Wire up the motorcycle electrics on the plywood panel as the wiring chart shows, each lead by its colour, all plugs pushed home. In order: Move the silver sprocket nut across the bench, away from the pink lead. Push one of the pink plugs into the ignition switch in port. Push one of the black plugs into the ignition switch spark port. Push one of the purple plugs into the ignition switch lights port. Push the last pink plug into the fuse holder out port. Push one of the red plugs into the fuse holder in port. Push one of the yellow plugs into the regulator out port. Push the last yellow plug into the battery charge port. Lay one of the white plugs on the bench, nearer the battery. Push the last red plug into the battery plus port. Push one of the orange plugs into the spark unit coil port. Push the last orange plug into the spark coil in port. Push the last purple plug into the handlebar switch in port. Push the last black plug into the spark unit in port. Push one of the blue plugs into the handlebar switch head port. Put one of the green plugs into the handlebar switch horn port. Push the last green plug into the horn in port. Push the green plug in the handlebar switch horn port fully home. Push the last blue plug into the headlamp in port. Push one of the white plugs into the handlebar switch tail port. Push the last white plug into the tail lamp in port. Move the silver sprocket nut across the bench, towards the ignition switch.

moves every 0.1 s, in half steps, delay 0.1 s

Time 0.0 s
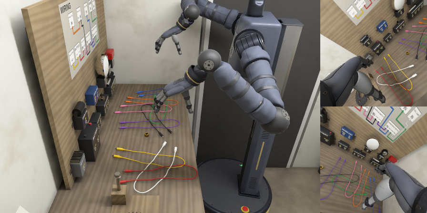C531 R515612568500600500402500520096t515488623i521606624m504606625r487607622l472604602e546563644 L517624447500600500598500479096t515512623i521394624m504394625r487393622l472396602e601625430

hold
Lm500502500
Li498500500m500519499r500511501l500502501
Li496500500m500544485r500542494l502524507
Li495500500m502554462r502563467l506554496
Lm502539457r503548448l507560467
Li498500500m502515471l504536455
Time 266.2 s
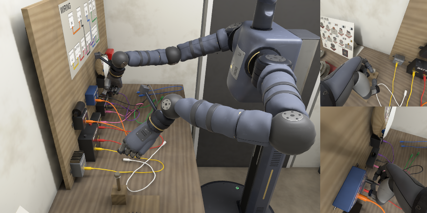C531 R437652520458583462501542591006t518532607i518562607m507543573r490541562l478540556e519615563 L480642415475584548571483568010t517471606i517435608m507457574r490460566l479461559e574587360

Rr500500502l500500502
Rr500500502
Rr500500502
R502500501l501500501
R504500500l501499501
R509502500
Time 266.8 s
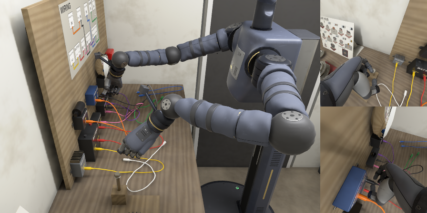C531 R437652520458583462501542591007t517531606i518563607m507543575r490541566l479540559e519615564 L480642415475584548571483568010t517471606i517435608m507457574r490460566l479461559e574587360

R511502500r500499500
R509502500
R504502500
hold
hold
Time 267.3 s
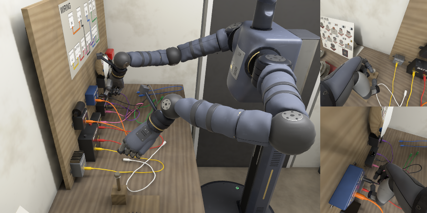C531 R439653519458583462501542591007t517531606i518563607m507543575r490540566l479539559e520616565 L480642415475584548571483568010t517471606i517435608m507457574r490460566l479461559e574587360

Rt500504500i500496500
Rt500505500
Ri500495500
Ri501495500
Rt500501500i501495500
Rt500501500i501495500
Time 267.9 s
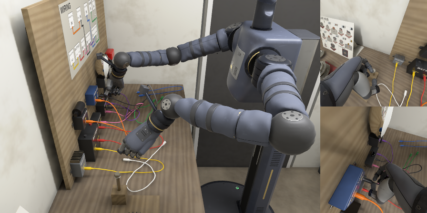C531 R439653520458583462501542591000t518536606i519556608m507543575r490540566l479539559e520616565 L480642415475584548571483568010t517471606i517435608m507457574r490460566l479461559e574587360

Rt500502500i500495500
Rt500503500i500501500
Rt500499500i500499499
Rt501504497i501493496m500500498r500500499l500500499
Rt501509494i502488493m500500497r500500497l500500497
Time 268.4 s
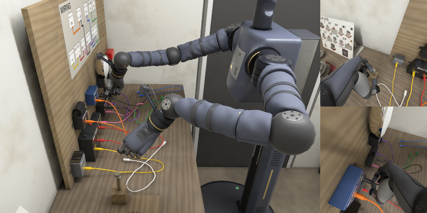C531 R439653520458583462501542591000t517537606i519554608m507543575r490540566l479539559e520616565 L480642415475584548571483568010t517471606i517435608m507457574r490460566l479461559e574587360

Rt501508495i502491495m500500497l501500497
Rt501507496i501493496m500500497r500500497
Rt501508495i500492495m500500497r500500497l501501498
Rt501505497i500495498m500500497r500500497l501501498
R500498500t501506498i501495498m500500497r500500497l500500498
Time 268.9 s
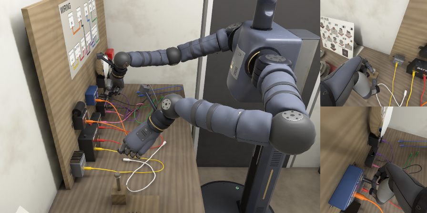C531 R439653520458583462501542591000t518539605i520550606m507544570r490540562l479539556e520616565 L480641415475584548571483568010t517471606i517435608m507457574r490460566l479461559e574587360

R501496503t501505498m500500497r500500497l500500498
R497496503t501508497i501493497m500500497l500500498
R493500501t501509496i501493496m500500497r499501498l500501498
R489500500t501510495i501492495m500501498
R487498501t502511494r500502499l500501500
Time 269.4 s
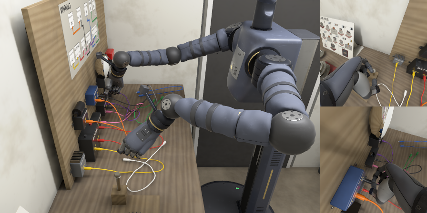C531 R438652520458583462501542591000t517539606i520549607m507544565r490540557l479540552e519616564 L480642415475584548571483568010t517471606i517435608m507457574r490460566l479461559e574587360

R487498501i501491494r500502500l500501500
R487498501t502510495i502492495m500501499r500501499l500501499
R488498501t501504498i501497498m500500497r500501498l500501498
R491498500t500501499i500500499m500501498l500501499
Ri500501499m500500502r500501501l500500501
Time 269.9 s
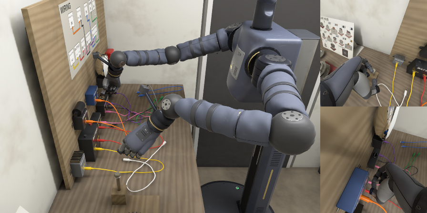C531 R435652520458583462501542591000t517539606i520549607m507545563r490542556l478542551e519614562 L480642415475584548571483568010t517471606i517435608m507457574r490460566l479461559e574587360

Rm500499504r500500503l501499503
R508502501t501501499m500499504r500499503l501498503e499498508
R515502500m500499503r500499503
R516502498l500499502
R516502498i500499500l500500501
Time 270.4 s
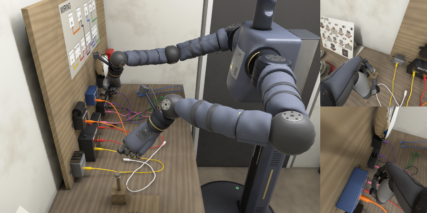C531 R436652520458583463501542591000t517539605i520551607m507544567r490542559l479540554e519614564 L480642415475584548571483568010t517471606i517435608m507457574r490460566l479461559e574587360

Rm499500501
Rt500502500
Ri500498500m500500501
hold
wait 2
R526494501
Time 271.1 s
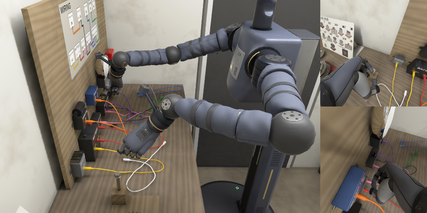C531 R438652520458583462501542591000t517539606i519551608m507544568r490542560l479540554e519615564 L480642415475584548571483568010t517471606i517435608m507457574r490460566l479461559e574587360

R552492501
R576506506
R588524509502498501500e532540551
R576548512512492503500e531534544
R553566515524484504500
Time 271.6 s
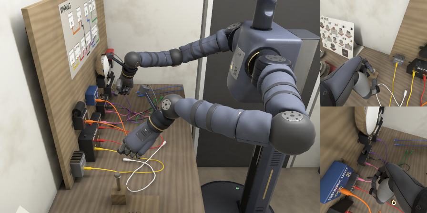C531 R455655521457583463499540592000t517539606i519551608m507544568r490542560l479540554e526623576 L480641415475584548571483568010t517471606i517435608m507457574r490460566l479461559e574586360

R529574513530480507500
R512572512529480509500
R495572511527478512500
R484572512526478511500e506512496
R474566508521482512500e500508489
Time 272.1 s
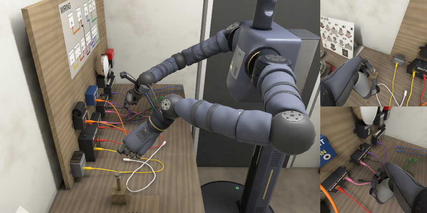C531 R459675525455587478478514597000t517539606i519551608m507544568r490542560l479540554e530629578 L480642415475584548571483568010t517471606i517435608m507457574r490460566l479461559e574586360

R469556506517486510500
R472540503512490508500
R479524502506494505500
R488512501t501503499i501498499
R497504501502500501500
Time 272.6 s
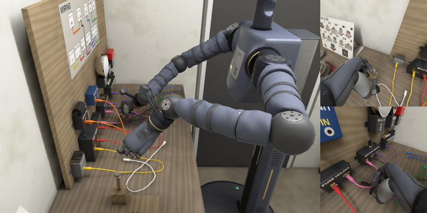C531 R452687527451586483468500595000t517539606i519551608m507544568r490542560l479540554e530631574 L480642415475584548571483568010t517471606i517435608m507457574r490460566l479461559e574586360

hold
Rt500502499i500498499
hold
Rt500501499
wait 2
R488502501501500498500
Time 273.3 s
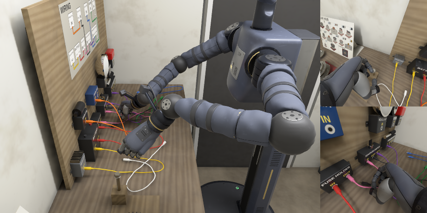C531 R452687527451586484468499595000t517539606i520551608m507544568r490542560l479540554e530631574 L480642415475584548571483568010t517471606i517435608m507457574r490460566l479461559e574586360

R477508503500502496500t501502499
R469520501501506492500
R467530501502508490500i500499499
R478530501501504492500t500499500i499503500m500500501r500499502l500500501
R494524499t500493501i499510500m500499503r500498503l500499504
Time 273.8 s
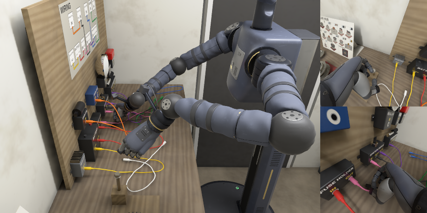C531 R445693527457589487472500596000t517539606i519552607m507544568r490541561l478540555e527631565 L480642415475584548571483568010t517471606i517435608m507457574r490460566l479461559e574586360

R501514498t500490500i498513500m500500505r500498504
R501506498t500490500i499511500m500500505l501499503
R501502498i499505500m500500502r500500502
R502500496t500496500m499500501l500500501
R502502496r500501501
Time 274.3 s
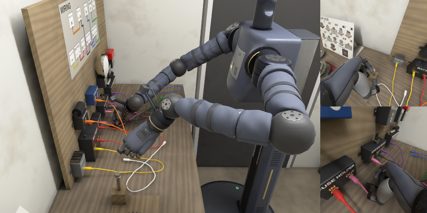C531 R445695527457589487472500596011t518528606i518565607m507543574r490539565l479539559e528631563 L480642415475584548571483568010t517471606i517435608m507457574r490460566l479461559e574586360

R501504498
R500506500t499499501
R500508500
R500510500
R500510500
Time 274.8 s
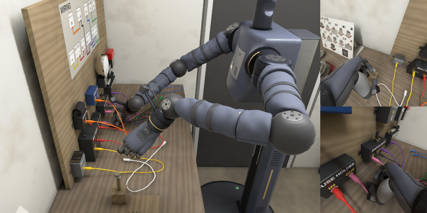C531 R445696527457589487472500596012t518527606i518565607m506543574r491540566l478539559e528632563 L480642415475584548571483568010t517471606i517435608m507457574r490460566l479461559e574586360

R500506500t499500500
hold
Rt499501500
hold
Rt499500501
hold
R500502500
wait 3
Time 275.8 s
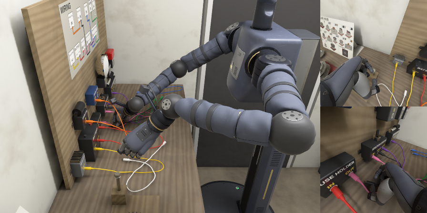C531 R445697527457589487472500596010t517529607i518565607m506543574r491540566l478539559e528633562 L480642415475584548571483568010t517471606i517435608m507457574r490460566l479461559e574586360

R498508499
R498514499500498500500
R498516499500496500500t500500499e499498497
R498514499500496500500
R498508499
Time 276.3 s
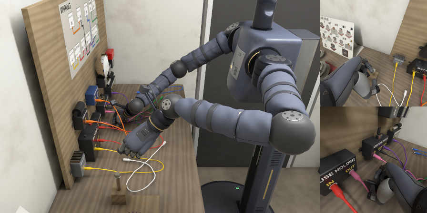C531 R444700526457589486470500595010t518529606i518565607m506543574r491540566l478539559e528633561 L480641415475584548571483568010t517471606i517435608m507457574r490460566l479461559e574586360

hold
Rt498498501
Rt499503501i501495500
hold
Ri500495500
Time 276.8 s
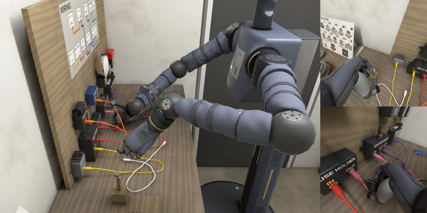C531 R444700526457589486470501595006t519532606i518562608m506543574r491540566l478539559e528633561 L480642415475584548571483568010t517471606i517435608m507457574r490460566l479461559e574586360

Rt499502500i500495500
Rt499502500i500495500
Rt499502500i501495500
Rt499500499i500498499
Rt499506497i501494496m500501498r500500498l501500498
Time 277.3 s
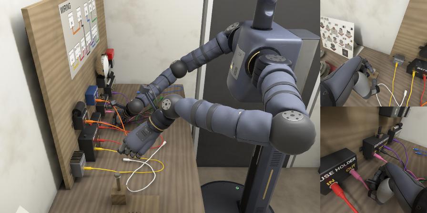C531 R444700526457589486470501595002t519533606i519557608m506543574r490540566l478539559e528633561 L480642415475584548571483568010t517471606i517435608m507457574r490460566l479461559e574586360

Rt500511495i502490494m501500497r500500497
Rt500512495i502489494m501500497l501500497
Rm500500497r500500497
Rm500500497l500500497
Ri502489494m500500497r499500497
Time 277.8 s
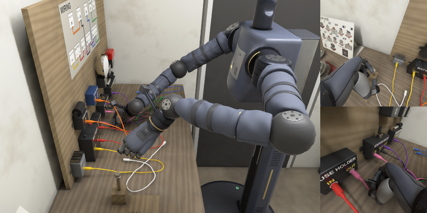C531 R444700526457589486470501595000t519535606i519556607m506543569r491540561l479539556e528633561 L480642415475584548571483568010t517471606i517435608m507457574r490460566l479461559e574586360

Rm500500497r499500497l500501498
R499500502m500500497l500501498
R499494502t500512494m500500497r500501498l500501498
R499486502
R499480502t501510495i500490494m500501498r500501498l500501498
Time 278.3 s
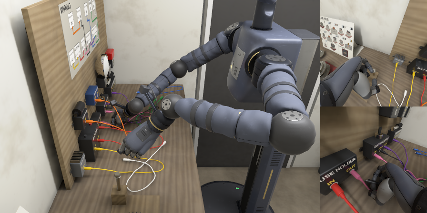C531 R444699526457589486470501595000t518535606i521556608m507543564r490541558l478540552e528632561 L480642415475584548571483568010t517471606i517435608m507457574r490460566l479461559e574586360

R499474502t500507497i499493497r500501498
R500470500t500505497i499494497m500501499r500501499l500501499
R501476498r500502499
hold
hold
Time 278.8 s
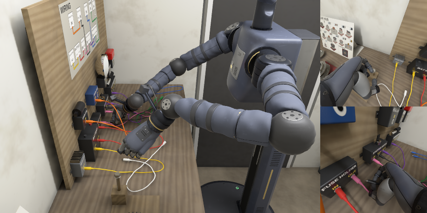C531 R444693526457589486470501595001t517534606i519556608m507545563r490543556l478542551e527631564 L480642415475584548571483568010t517471606i517435608m507457574r490460566l479461559e574586360

hold
R509478500497502501500
R520456500492504499500
R529434498486510496500t501507497i501493497e497482540
R535420496481516494500t501508497i501492496e496478538
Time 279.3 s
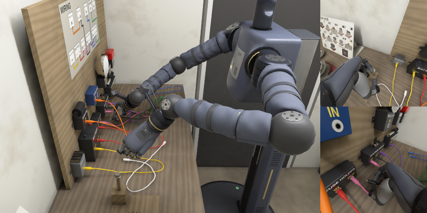C531 R448685526457589482474506596001t517535606i519556608m507545563r490543556l478542551e527629570 L480642415475584548571483568010t517471606i517435608m507457574r490460566l479461559e574587360

R534416493476518494500t502509496i502491495e499482532
R527422493474518495500t501510495i502490495e500486524
R519426491473520497500t501511494i502489494e497488516
R511432490473520497500t501513493i502489493e494486508
R502436486473518497500
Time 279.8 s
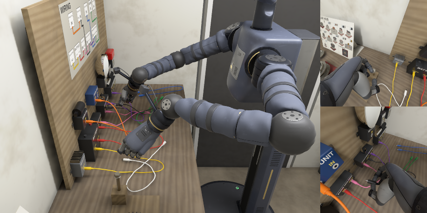C531 R455664523457585469491530595000t517535606i519555608m507545563r490543556l478542551e526625576 L480642415475584548571483568010t517471606i517435608m507457574r490460566l479461559e574587360

R493440486475518497500t501511495i501490494
R475452487483512499500t501507497i500493496
R460464491t501506497i501495497
R459482495
R464494497
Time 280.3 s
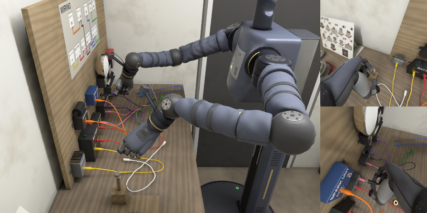C531 R447652520455581462500542591001t517535607i519556608m507545563r490543556l478542551e523620571 L480642415475584548571483568010t517471606i517435608m507457574r490460566l479461559e574587360

R474500499i501494497
R484500502
R493502501
hold
R500500500
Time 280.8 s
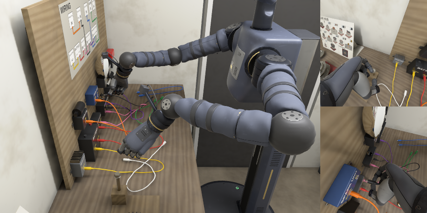C531 R443652520454581463500542591001t517535607i519556608m507545563r490543556l478542551e522619569 L480642415475584548571483568010t517471606i517435608m507457574r490460566l479461559e574587360

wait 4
R500500500498502499500
R492502499499506497500
R484502497500510496500
R479502497500512496500
R481502498500512496500
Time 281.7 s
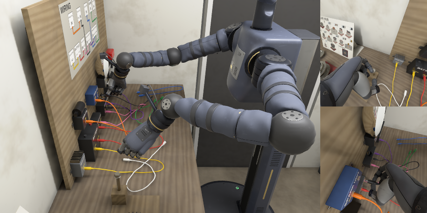C531 R441653520454582464506543590001t517535607i519556608m507545563r490543556l478542551e521618566 L480642415475584548571483568010t517471606i517435608m507457574r490460566l479461559e574587360

R485500500
R488500501
R490500502
R491498500
R494498499
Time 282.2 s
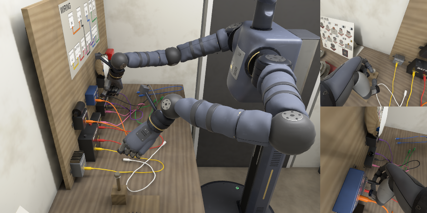C531 R437653520454582466510542590001t517535607i519556608m507545563r490543556l478542551e519615561 L480642415475584548571483568010t517471606i517435608m507457574r490460566l479461559e574587360

R494500499
R496500500
R496498500
R495498502t502507496i501493496
Rt502509496i501492495
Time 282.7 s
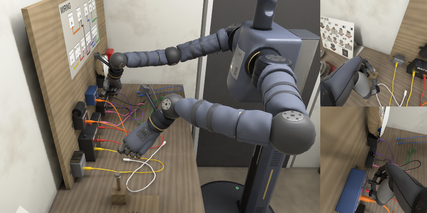C531 R436653520454582466510542590001t517535606i519556608m507545563r490543556l478542551e519614560 L480641415475584548571483568010t517471606i517435608m507457574r490460566l479461559e574587360

Rt502510495i502491495
Rt502511494i502490494
Rt502512494i502489494
Ri503488493
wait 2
Rt504518490i504484489
R495498502t504521488i504481487
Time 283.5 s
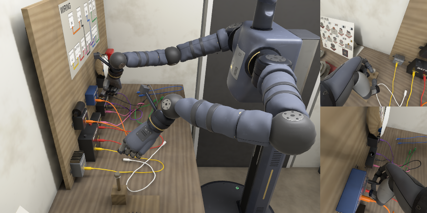C531 R436653519454582466510543590000t517535606i518556608m507545563r490543556l478542551e519614560 L480641415475584548571483568010t517471606i517435608m507457574r490460566l479461559e574587360

R490498502t504521487
R486500502i505480486
R483500503
R480498504
R476498505
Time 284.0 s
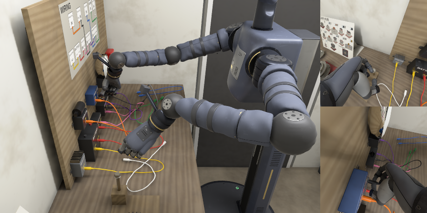C531 R435652520454582466510542590000t515536606i518556609m507545563r490543556l478542551e518613558 L480641415475584548571483568010t517471606i517435608m507457574r490460566l479461559e574587360

R474500504
R474500504
R474498504500500500500
R476498505
hold
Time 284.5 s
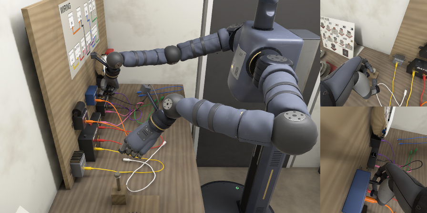C531 R433652519455583466510542590000t513537605i518556609m507545563r490543556l478542551e517612556 L481641415475584548571483568010t517471606i517435608m507457574r490460566l479461559e574587360

R487500505
R497500503
R503502503e501498513
R508502501
R508500501
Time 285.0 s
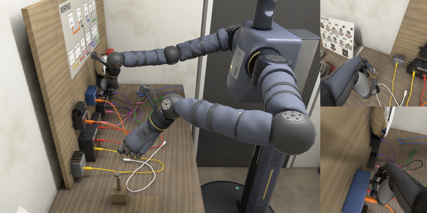C531 R433652519454582466510543590000t514536606i518556609m507545563r490543556l478542551e518612558 L480641415475584548571483568010t517471606i517435608m507457574r490460566l479461559e574586360

R508500501
R508500501
hold
Rt504520486
hold
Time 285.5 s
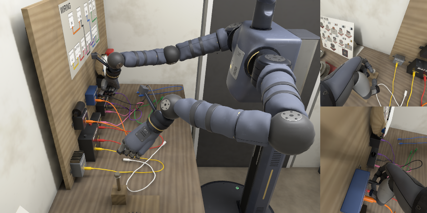C531 R433653519455582466510542590000t516535606i519555609m507545563r490543556l478542551e518612559 L479642415475584548571482568010t517471606i517435608m507457574r490460566l479461559e574586360

hold
Rt501511494i502489494
Rt500501500i500499500
Rt500499500i500502500
Rt501497500i500503499
Rt500496500i499504499
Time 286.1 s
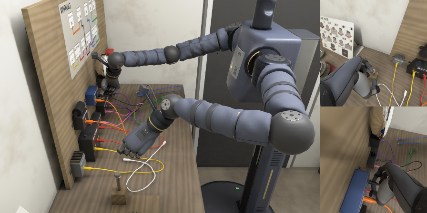C531 R434652520455582466510542590002t516534607i518557609m507545563r490543556l478542551e518613559 L480642415475584548571483568010t517471606i517435608m507457574r490460566l479461559e574586360

Rt500493501i499509500m500499503r500499502l500499501
Rt501496500i499507500m500500506r500497503l501497503
Rt501499499m500500506r500498506l501498505
Rt501501499i500501499m500500506r500499504
Ri500500499m500499505l500500502
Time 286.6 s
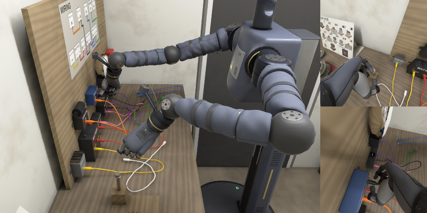C531 R434653520455582466510542590012t517528607i517565608m507544569r490540561l479539555e518613559 L480642415475584548571483568010t517471606i517435608m507457574r490460566l479461559e574586360

Rm500499504r500500502l500500502
hold
Rr500500502
R502500501r500500502l501500502
R505494502r500500502
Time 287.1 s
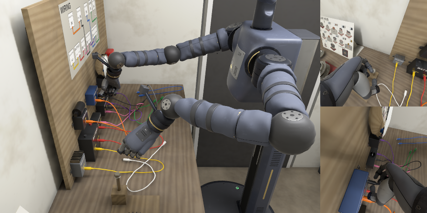C531 R434653520455582466510542590011t517529606i517565608m507543574r490540564l479539558e518613559 L480642415475584548571483568010t517471606i517435608m507457574r490460566l479461559e574586360

R513486506r500500502l500500502
R526480510l500500501
R539476511
R554480522503498499500
R570490540511492500500
